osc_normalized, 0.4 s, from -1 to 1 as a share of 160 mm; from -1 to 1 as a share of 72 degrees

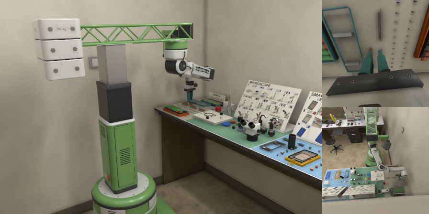R 758 430 66, -1 -2 -100, -99 -15 1, 18. Base. Camera -643 -1449 671, 49 83 -28, 86 -51 -3

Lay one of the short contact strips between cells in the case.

[0.085, 0.070, -0.047, 0.011, 0.000, -0.081, 0.63, 0.000, 0.000, 0.000]
